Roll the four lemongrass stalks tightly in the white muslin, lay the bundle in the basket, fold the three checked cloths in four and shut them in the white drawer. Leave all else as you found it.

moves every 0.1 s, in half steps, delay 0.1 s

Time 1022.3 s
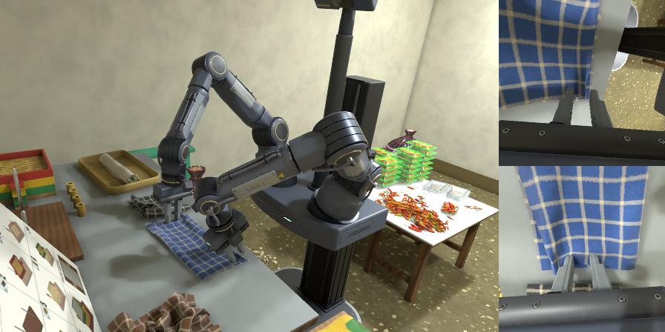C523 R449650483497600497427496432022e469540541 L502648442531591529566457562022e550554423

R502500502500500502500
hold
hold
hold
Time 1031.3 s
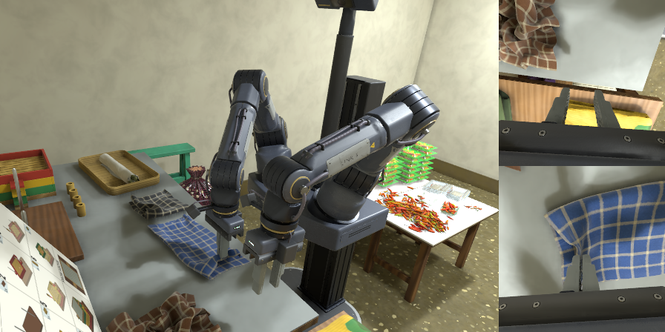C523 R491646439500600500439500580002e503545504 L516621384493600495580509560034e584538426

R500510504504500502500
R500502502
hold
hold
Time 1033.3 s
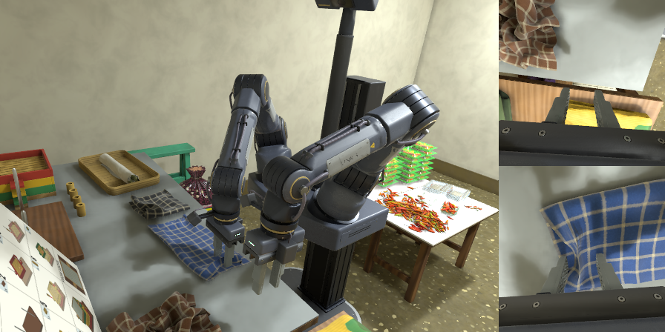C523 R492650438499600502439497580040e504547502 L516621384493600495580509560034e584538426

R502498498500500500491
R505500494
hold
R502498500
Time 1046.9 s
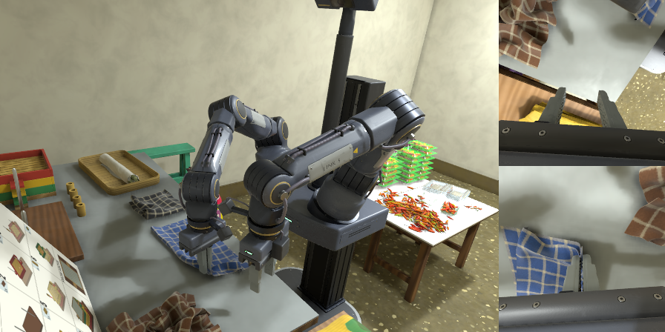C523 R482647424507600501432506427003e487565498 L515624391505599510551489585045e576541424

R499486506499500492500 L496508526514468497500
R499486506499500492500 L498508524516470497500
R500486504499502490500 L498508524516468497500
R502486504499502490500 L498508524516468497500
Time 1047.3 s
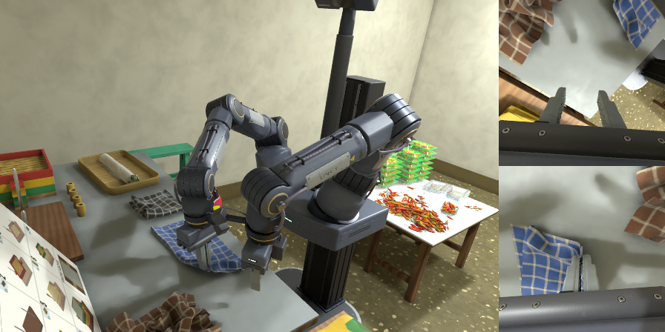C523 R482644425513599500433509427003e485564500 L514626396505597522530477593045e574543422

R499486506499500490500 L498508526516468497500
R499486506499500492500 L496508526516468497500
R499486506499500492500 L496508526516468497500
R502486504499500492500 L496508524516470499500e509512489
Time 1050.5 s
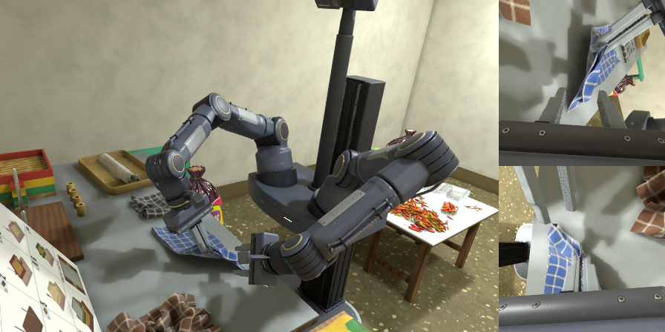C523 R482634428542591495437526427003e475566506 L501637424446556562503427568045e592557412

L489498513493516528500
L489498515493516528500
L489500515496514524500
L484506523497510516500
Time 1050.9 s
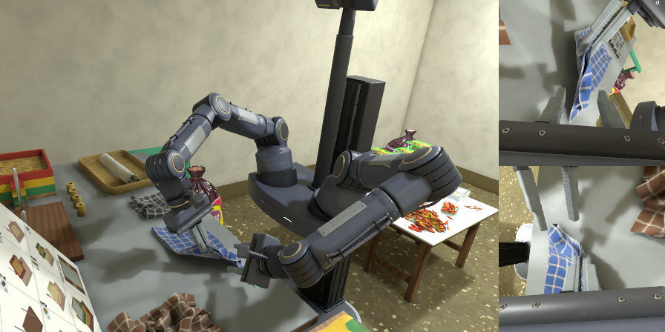C523 R482634428542591495437526427003e475566506 L499637426443548566525433570045e594564409

L477514530
L475518534
L477518532
L484514523
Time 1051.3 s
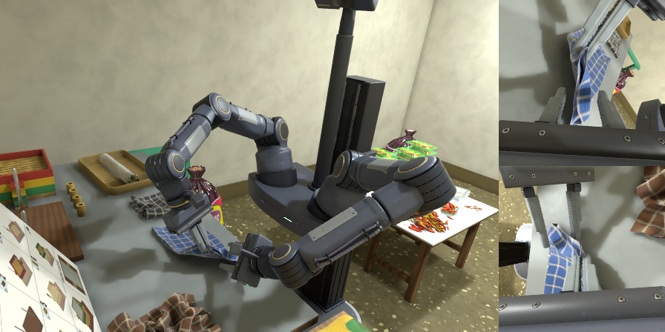C523 R481634428542591495437526427003e475566506 L494640431443546568530435570045e592569407

L488508517
hold
hold
L500498502
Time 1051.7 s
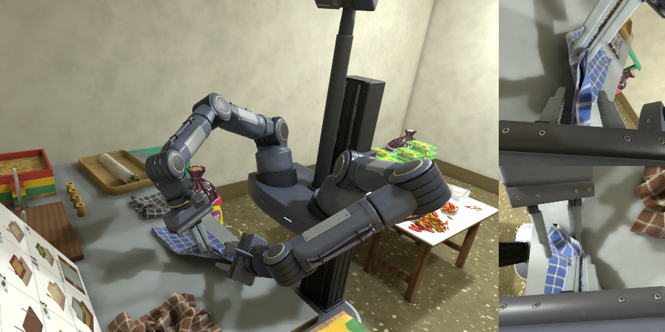C523 R482634428542591495437526427003e475566506 L492642434443546568530435570045e589570406

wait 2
L492498501
L484496501
L488496503
hold
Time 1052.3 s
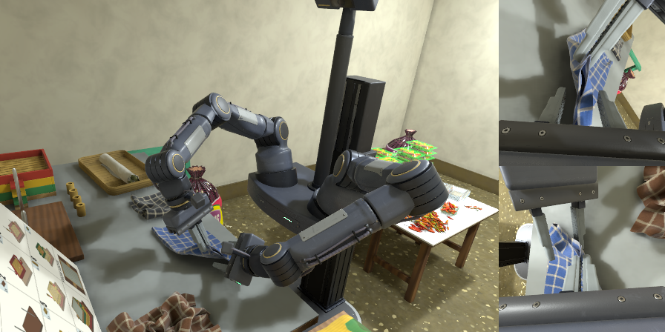C523 R482634428542591495437526427003e475566506 L490642434443546568530435570045e588570406

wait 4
L500498502500500500492
hold
hold
hold
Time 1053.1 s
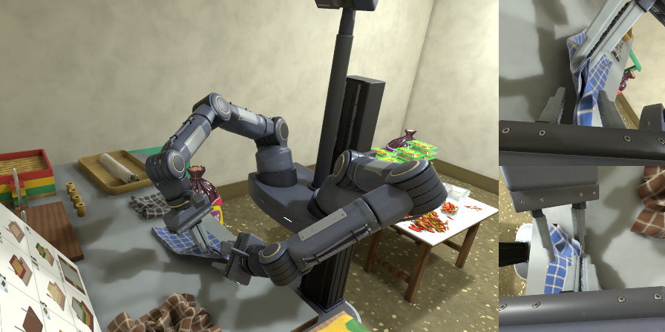C523 R482634428542591495437526427003e475566506 L490641434443546568530435570042e588571406

L500498502500500500492
hold
L502498502500500500492
hold
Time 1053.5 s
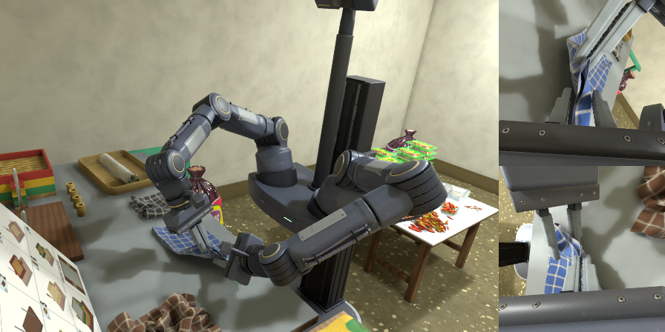C523 R482634428542591495437526427003e475566506 L490641434443546568530435570029e588571406

L500498502500500500492
hold
L500500502500500500495
hold
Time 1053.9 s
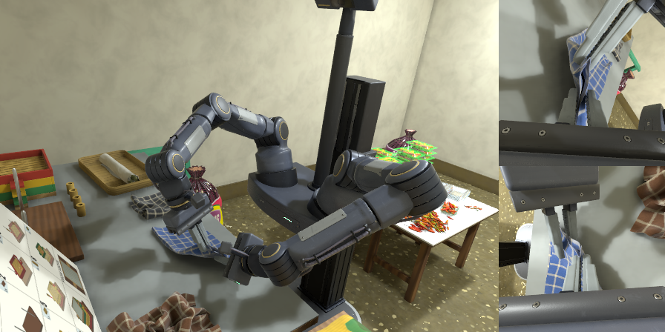C523 R482634428542591495437526427003e475566506 L490641434443546568530434569013e588571406

L502498502498500500497
hold
hold
hold
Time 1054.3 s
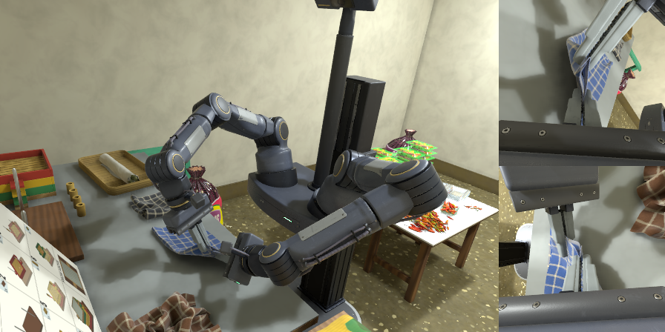C523 R482634428542591496437526427003e475566506 L490641434443546568530435570002e588570406

R502498502498500500523 L500498504500500500497
hold
R500498504
hold
hold
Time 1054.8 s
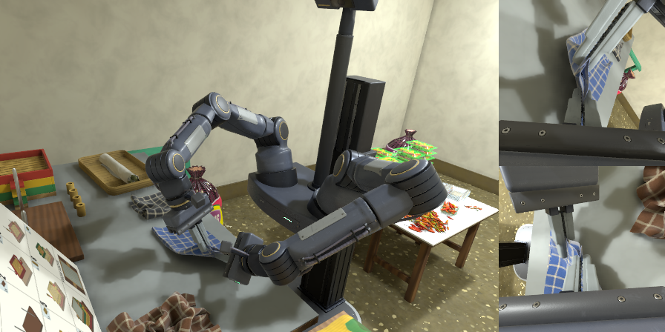C523 R482634428542590495437525427007e475566506 L490641434443546568530435570002e588570406

hold
hold
hold
R491478507500502504500
R479456514501504510500
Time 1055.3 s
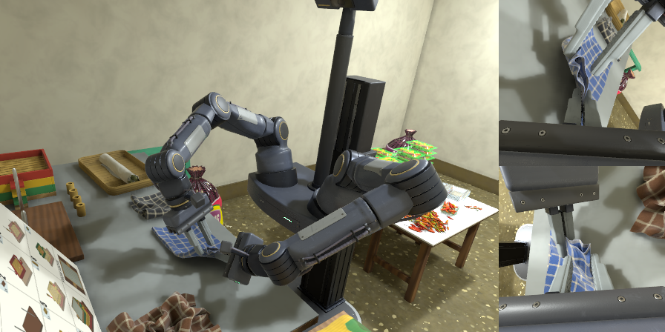C523 R482634428542590495437525427026e475566507 L490641434443546568530435570002e588570406

R467442531501504516500
R459442552500506518500
R455448574502506518500
R456460590502506518500
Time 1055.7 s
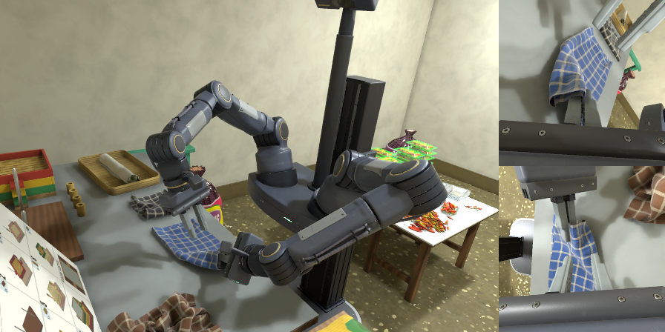C523 R475624434533594494432519429026e475556513 L490641434443546568530435570002e588570406

R459466595503506516500 L500496502501496494500
R459466597505506516500 L500494504501492488500
R459468595505506516500 L497490508500488482500
R459468597504506518500 L497488510500486476500
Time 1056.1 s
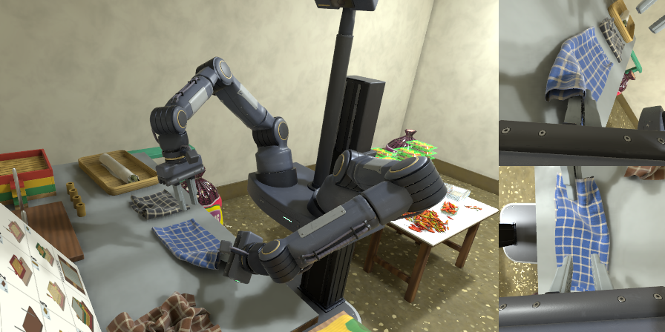C523 R466616452521598495427512432026e474541530 L490641434443548566525433570002e587568406

R461476601505506514500 L495486510500484474500
R465482601503504510500 L497486510503484472500
R464490603503504508500 L497486510503484472500
R467492601503504508500 L497486510500484474500
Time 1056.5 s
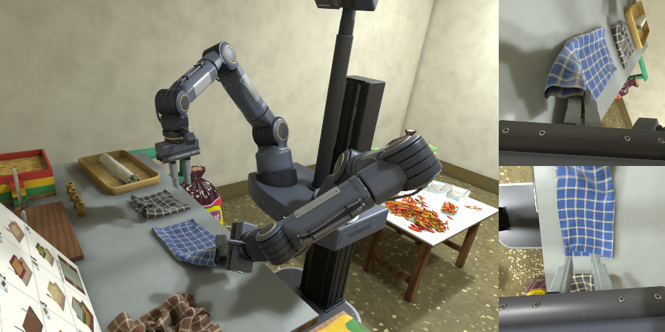C523 R458611473510599496424506436026e477531546 L489639435446558561505430571002e583558411

R466492603503504508500 L497486510500484474500
R469492602503504508500 L497484512500484474500
R467494601503504506500 L495484514498484474500
R467494601503504506500 L493484515494486473500
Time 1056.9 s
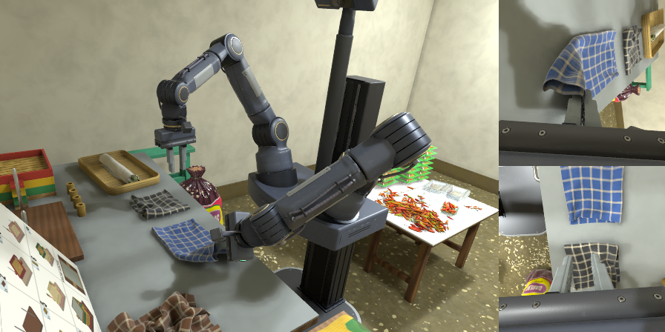C523 R451610494504600498422502438026e482525562 L488636437451567555483430570002e578549417

R464494603503502506500 L490482517490488473500
R464496603 L490480517486488473500
R463498599 L490480519486488473500
R461498597 L488478521486488475500
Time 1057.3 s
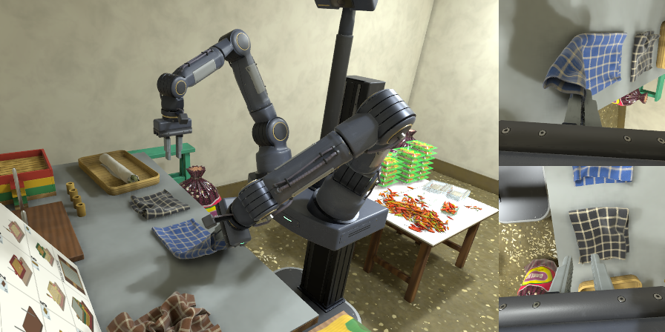C523 R443609515500600500421500439026e487522574 L486632440460579547464440571002e571540426

R461500595 L486478523486488475500
R466500587 L486480523484488474500
R474498568 L486482525480492476500
R484498543 L484484525478498480500
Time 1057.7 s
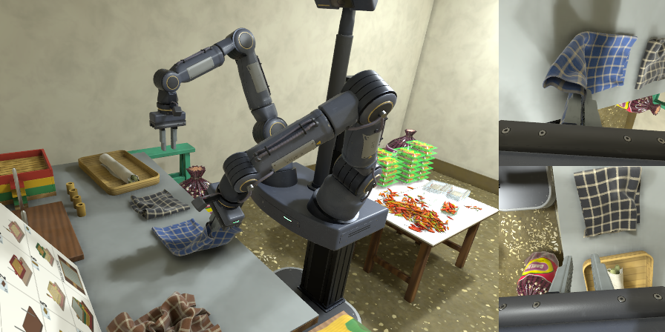C523 R435609534501600500421500439026e491521581 L483628445473590535447455572002e564533436

R492498521 L481488528476500482500
L479488528476500482500
L477490530474500481500
L477490530474500481500
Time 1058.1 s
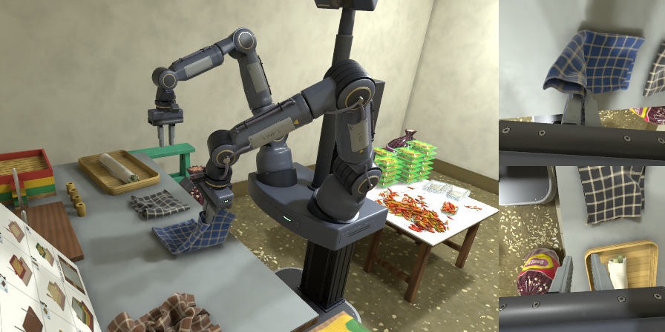C523 R432609540501600500421500439026e492521582 L479626450486597519442476578002e555530446

L475494532476500482500
L473498534477500484500
L473504534479500484500
L471506535479500486500
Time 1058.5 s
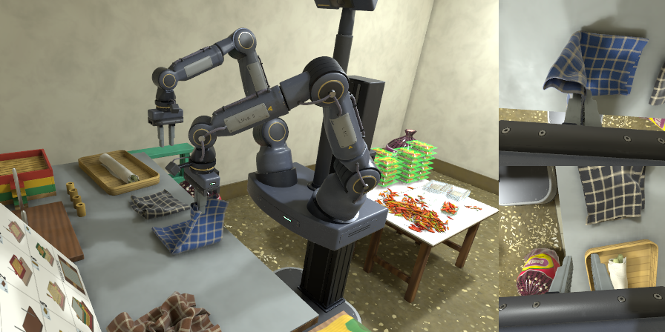C523 R432609540500600500421500439026e492521582 L473625457499600502440498580002e544530456

L471508535479500486500
L475506532481500486500
L482504522487500491500
L489502515490500495500
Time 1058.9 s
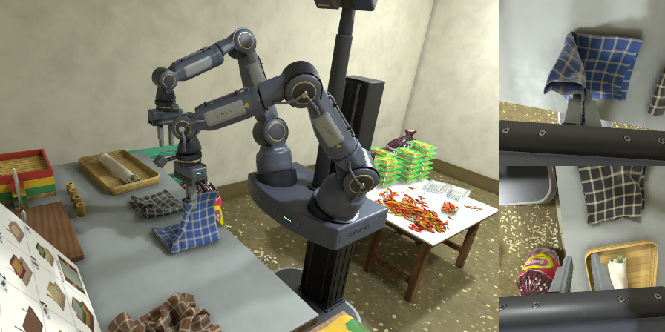C523 R432609540500600500421500439026e492521582 L467626464510599487441516579002e532535466

L495502508496500498500
hold
hold
L504498498500500500500
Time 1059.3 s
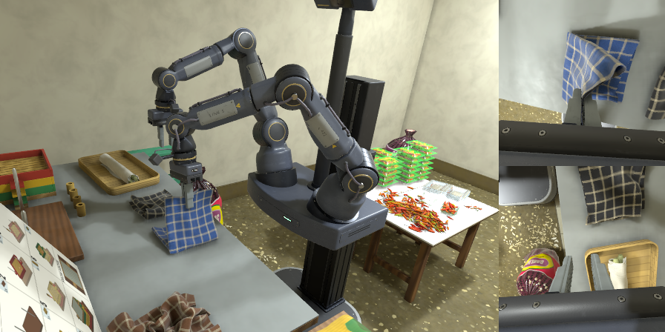C523 R432609540500600500421500439026e492521582 L465627466512598483441521578002e529537470

hold
L502498500
R504498498
hold
R504498498
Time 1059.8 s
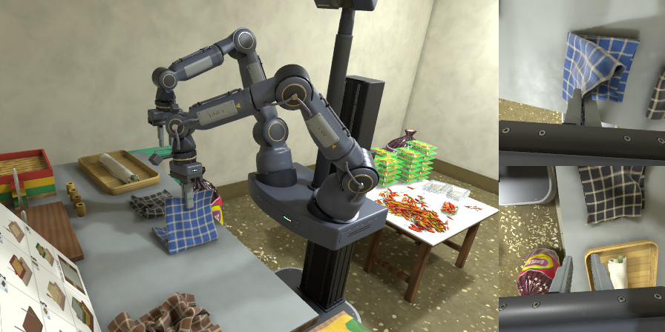C523 R432609540501600500421500439026e492521582 L465627466512598483441521578002e529537470

R504498498
hold
hold
hold
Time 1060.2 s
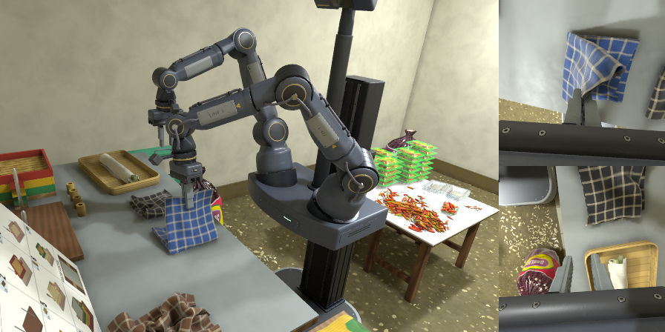C523 R433609540500600500421500439026e492521582 L465627466512598483441521578002e529537470

L498504504496500498500
L493512507491500493500
L487520513487500489500
L485526515483500488500
L483528514481500488500
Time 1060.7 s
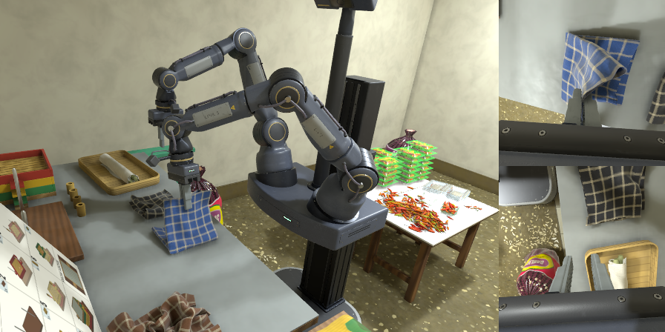C523 R433609540500600500421500439026e492521582 L463629468517596478442527577002e525541473

L483526514481500486500
L485528515481500486500
L485532513481500486500
L487532511481500488500
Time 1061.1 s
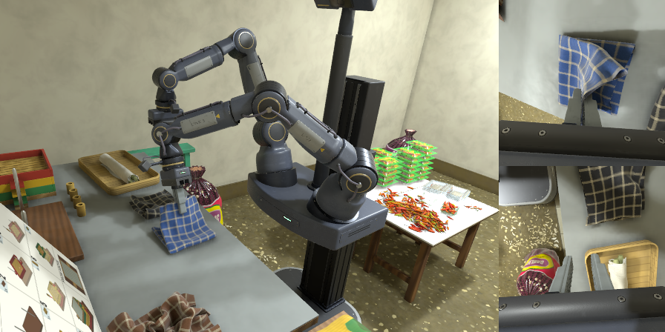C523 R433609540500600500421500439026e492521582 L459635471526590466446543572002e515551482

L487532509481500488500
L489532507481500486500
L493534505483500486500
L498526504487500491500
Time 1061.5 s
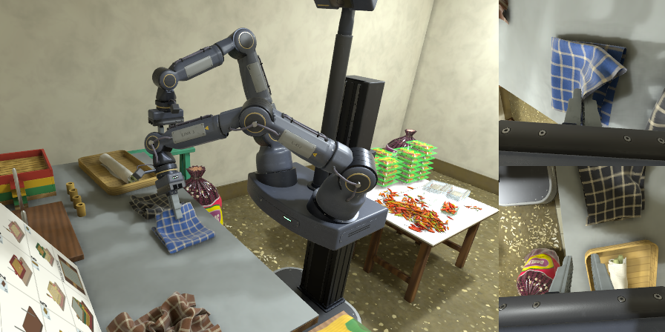C523 R433609540500600500421500439026e492521582 L456642473535582454450557565002e508565490

L500516502490502495500
L502506500
hold
hold
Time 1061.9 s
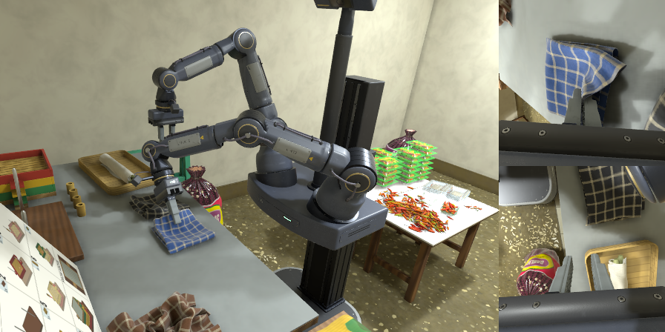C523 R433609540500600500421500439026e492521582 L455646473538577448454564561002e505573493

hold
hold
L502498498
L503498494
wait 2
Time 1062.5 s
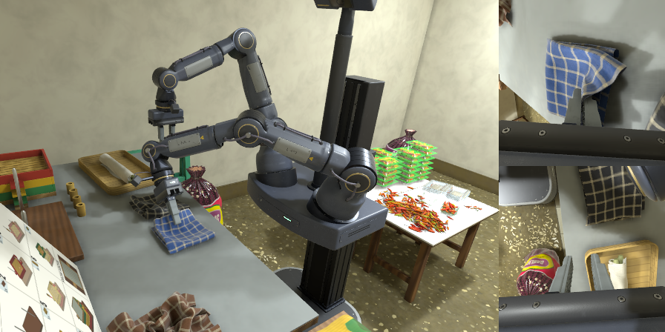C523 R433609540501600500421500439026e492521582 L455646473538577448454564561002e505573493

hold
L504500500500498500514
hold
hold
hold
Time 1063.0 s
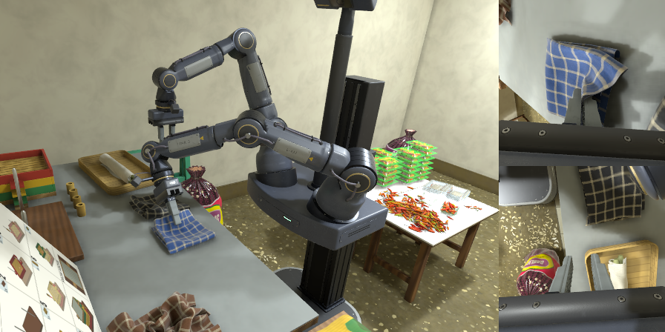C523 R433609540501600500421500439026e492521582 L455647473539577449453564561003e505573493

L502498500
hold
hold
hold
L491494515
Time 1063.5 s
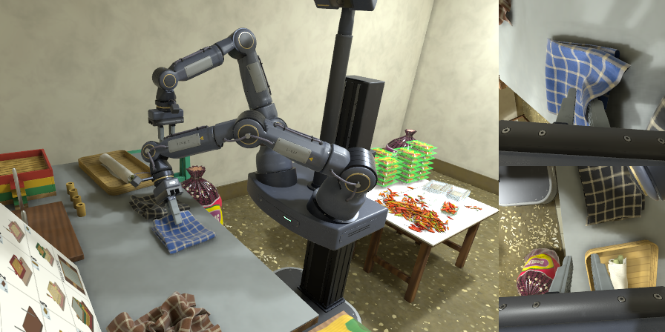C523 R433609540501600500421500439026e492521582 L455647473539577449453564561016e505573493

L479488530
L477484536502502500500
L481482530504502502500
L484478525506500505500
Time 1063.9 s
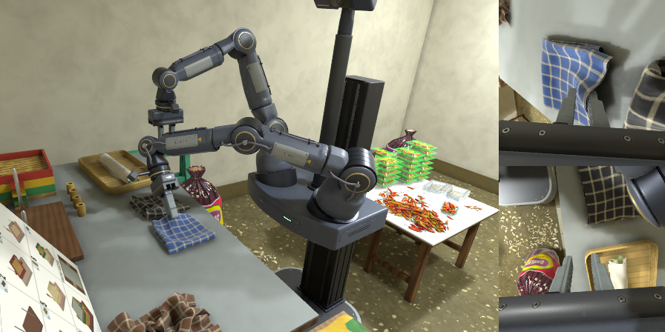C523 R433609540501600500421500439026e492521582 L451644479538577449454564562016e504579496

L486472521508502505500
L493466511511504507500
L500460504513506509500
L504456498515506511500
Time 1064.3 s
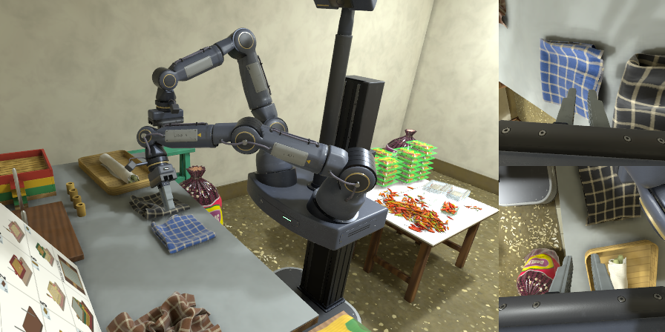C523 R433609540501600500421500439026e492521582 L448638482534582454452557567016e504580497

L506458497517508512500
L506456497517508512500
L509458491517508512500
L521464470517516510500e539424445
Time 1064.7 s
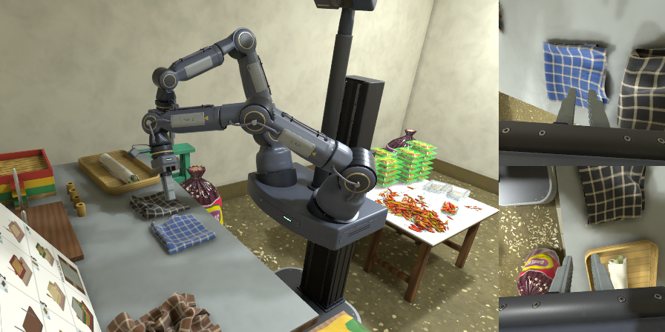C523 R433609540501600500421500439026e492521582 L448630482524589462452545575016e509562492

L537472445519526508500
L546476432520530506500
L549474430520530506500
L546474432520530506500
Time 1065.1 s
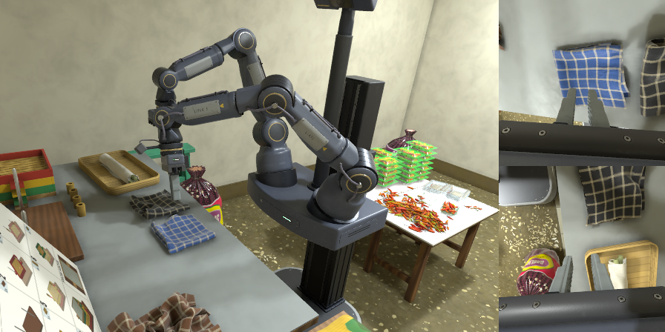C523 R433609540501600500421500439026e492521582 L456624470513595471465532588016e520545478

L546474432522532506500
L546476432522532506500
L546476432520530506500
L546482432516530503500
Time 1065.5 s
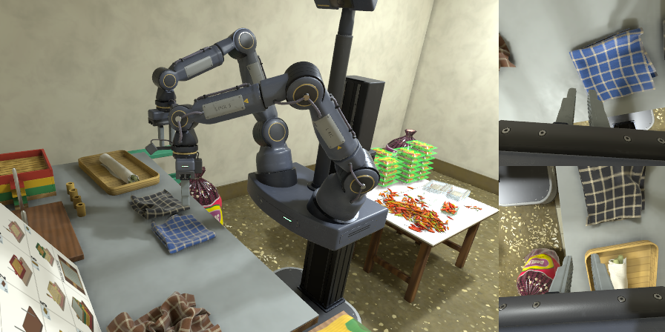C523 R433609540501600500421500439026e492521582 L465619456504599484485517597016e535534463

L545486430514534503500
L543494428508536501500
L541500427502536500500
L539506427500536500500
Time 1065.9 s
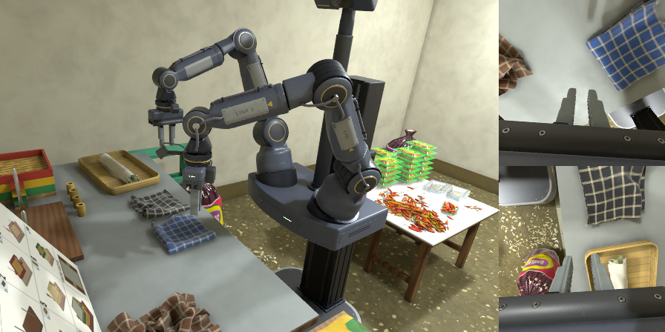C523 R433609540501600500421500439026e492521582 L474617442499600491509509599016e547531451

L539506425500538500500
L539506425500538500500
L539506425500538500500
L539506425498538500500
